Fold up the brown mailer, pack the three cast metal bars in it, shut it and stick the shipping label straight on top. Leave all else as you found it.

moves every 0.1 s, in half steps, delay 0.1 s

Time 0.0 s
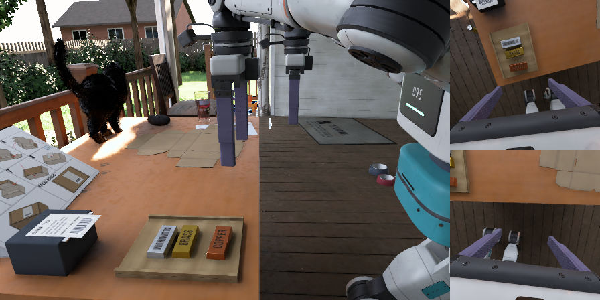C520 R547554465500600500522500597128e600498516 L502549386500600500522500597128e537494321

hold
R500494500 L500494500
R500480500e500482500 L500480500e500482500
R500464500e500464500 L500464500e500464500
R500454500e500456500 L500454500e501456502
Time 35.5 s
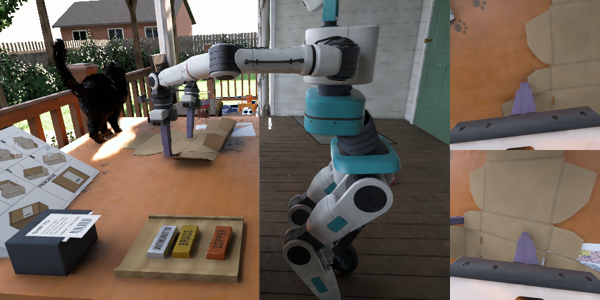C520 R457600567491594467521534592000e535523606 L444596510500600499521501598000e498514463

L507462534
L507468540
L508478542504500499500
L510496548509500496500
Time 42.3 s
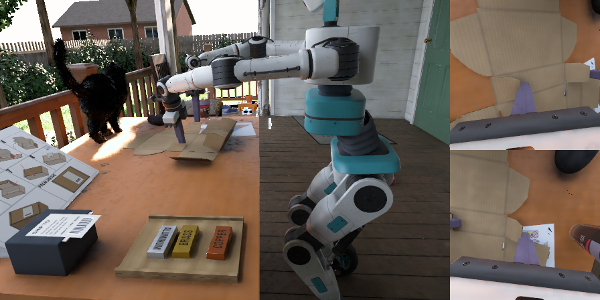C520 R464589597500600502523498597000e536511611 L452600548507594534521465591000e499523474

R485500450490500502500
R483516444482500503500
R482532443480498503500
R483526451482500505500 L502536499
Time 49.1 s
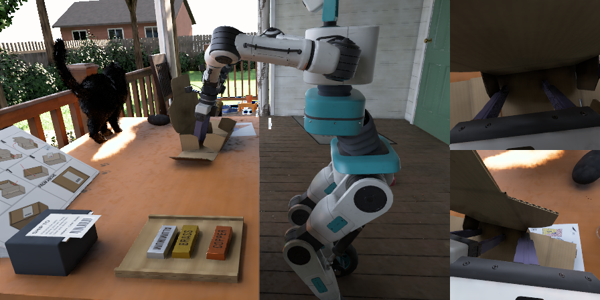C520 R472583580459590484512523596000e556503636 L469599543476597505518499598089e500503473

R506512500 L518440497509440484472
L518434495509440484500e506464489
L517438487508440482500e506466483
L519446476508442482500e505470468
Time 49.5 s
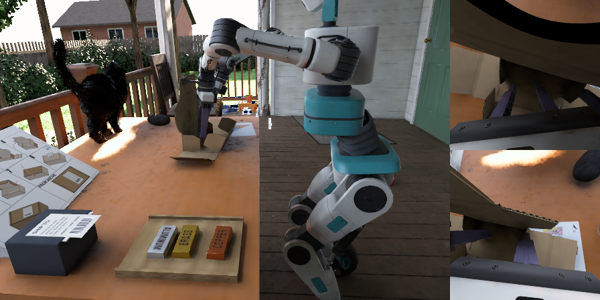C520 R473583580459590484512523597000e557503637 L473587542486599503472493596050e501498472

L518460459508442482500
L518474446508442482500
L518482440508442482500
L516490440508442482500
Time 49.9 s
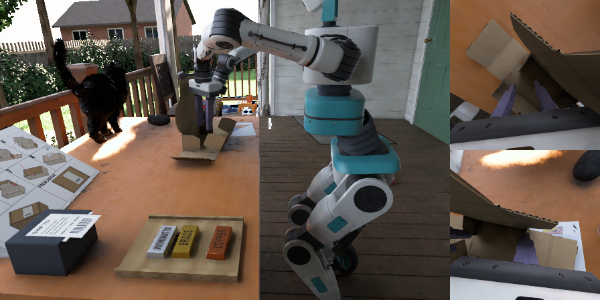C520 R473583580459590484512523597000e557503637 L478578533497600506432494573050e502493461

L515504445508442482500
L511514455507450484500
L506522476503472490500
L498526494
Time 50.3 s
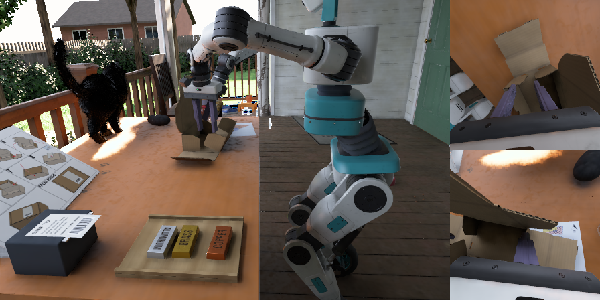C520 R473583580459590484512523597000e557503637 L481579522505599513409499541050e504493446

L482520505
L472518506
L471522507
L474524506e495508519
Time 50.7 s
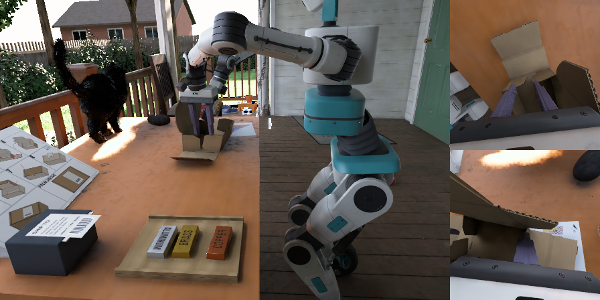C520 R473583580459590484512523597000e557503637 L476582523506599513408500539049e503496447

L478530504
L486532503
L494526500
L495524498498500501500
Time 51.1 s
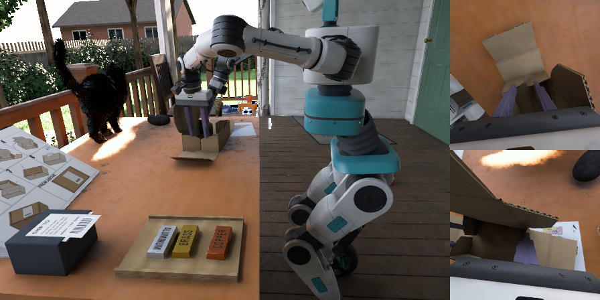C520 R473583580459590484512523597000e557503637 L473584524506599514408500540047e502498450

hold
hold
R520494529
R539482562
R540486581504500488500
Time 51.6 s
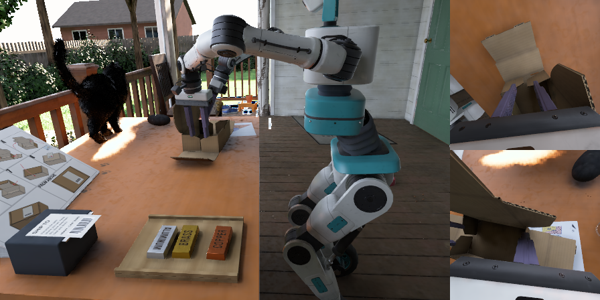C520 R475583582459590484512523597000e559502639 L473584524506599514408500540048e502498450

R536500587508502476500e527488515
R533506590510502470500
R535510591510502470500
R536520587511504472500
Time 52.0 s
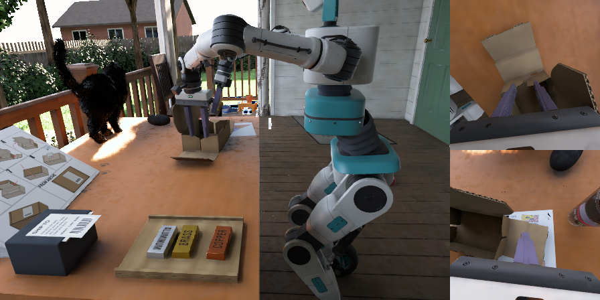C520 R484581602472595489516516597000e567501644 L472584524505599514408499540048e502498450

R533536580511504472500
R524562557510504470500
R517580532511502472500
R507556512507502484500e467516481
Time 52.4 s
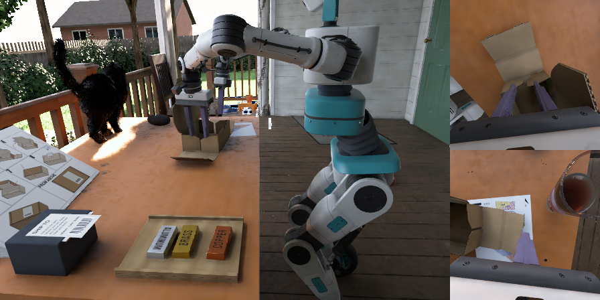C520 R491589618493600497521505598000e565504644 L472584524505599514408499540048e502498450

R501518504502502495500e488498492
hold
hold
hold
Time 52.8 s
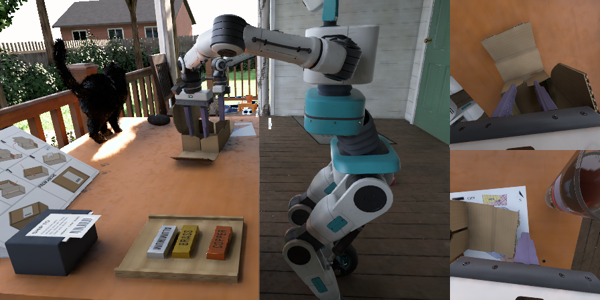C520 R493595620500600500522500598000e561505641 L472584524505599514408499540049e502497450

hold
R496504500
R494504500
hold
hold
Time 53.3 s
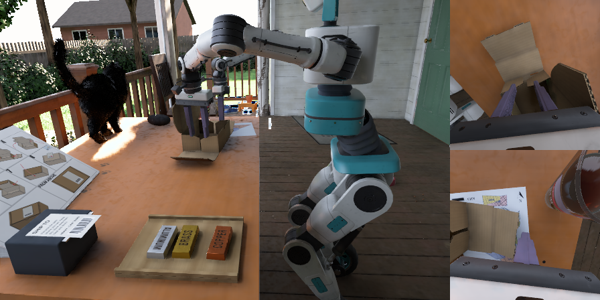C520 R492596620500600500522500598000e561505641 L472584524505599514408499540049e502497450

hold
R496518491
R495530482500498500500
R494522479
R494504479496500500510
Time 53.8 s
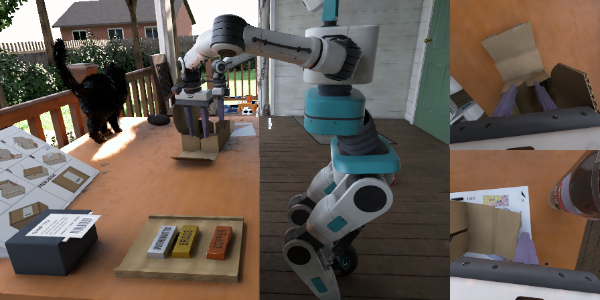C520 R492599618500600500521500598000e559507640 L472584524505599514408499540048e502497450

R493478477486500503509
R490458469474500506524
R489448459468500506500
R488446451464500507531 L501522497
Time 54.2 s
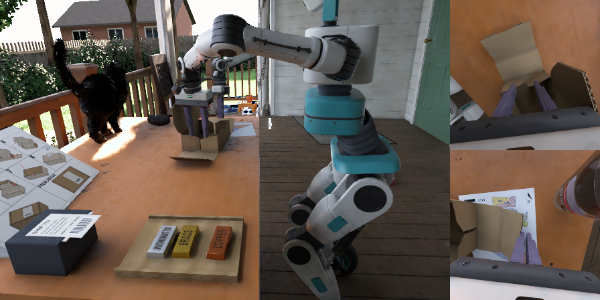C520 R491594614497599490521510597009e561507642 L472584524505599514408499540049e502497450

R486452454462500508500 L501520497
R487464456461500509540 L499518498
R487476456461500509519 L499518498
R488486457465500509505
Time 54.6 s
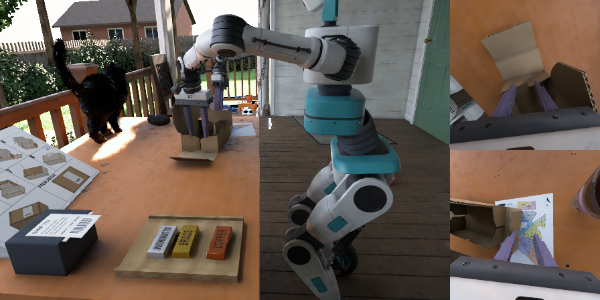C520 R489584603492593463520538590053e566509645 L472584524506599513408500539050e502497450

R488494457469500508500
R487502456472500506500e503524501
R488506453480500503500e495516498
R490508457488500502500e490510495
